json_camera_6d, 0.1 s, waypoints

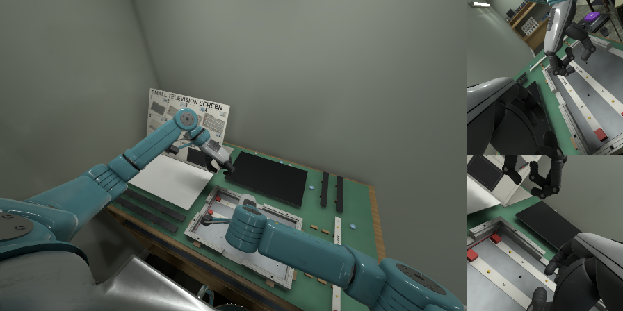R 22 198 543, -14 67 73, 37 -65 67, 13, tips 18 27 106, 17 67 108, 7 44 71. L -46 65 611, 5 73 68, -94 -20 28, 11, tips 18 -28 106, 18 -66 108, 6 -43 74. Base. Head 25 44. Camera 598, 0 -72 -69
{"right": {"position": [0.022, 0.198, 0.543], "rotation": [-0.920, -0.358, 0.158, 0.367, -0.648, 0.667], "gripper": 0.013, "thumb": [0.018, 0.027, 0.106], "index": [0.017, 0.067, 0.108], "middle": [0.007, 0.044, 0.071]}, "left": {"position": [-0.046, 0.065, 0.611], "rotation": [-0.340, 0.653, -0.677, -0.939, -0.195, 0.283], "gripper": 0.011, "thumb": [0.018, -0.028, 0.106], "index": [0.018, -0.066, 0.108], "middle": [0.006, -0.043, 0.074]}, "base": [0.000, 0.000, 0.000], "head": [0.444, 0.763]}

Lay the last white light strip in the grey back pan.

{"right": {"position": [0.022, 0.198, 0.543], "rotation": [-0.925, -0.343, 0.162, 0.359, -0.655, 0.665], "gripper": 0.013, "thumb": [0.018, 0.027, 0.107], "index": [0.017, 0.067, 0.108], "middle": [0.007, 0.044, 0.073]}, "left": {"position": [-0.046, 0.065, 0.611], "rotation": [-0.336, 0.654, -0.678, -0.940, -0.192, 0.281], "gripper": 0.011, "thumb": [0.017, -0.028, 0.106], "index": [0.017, -0.065, 0.108], "middle": [0.006, -0.043, 0.073]}, "base": [0.000, 0.000, 0.000], "head": [0.444, 0.763]}
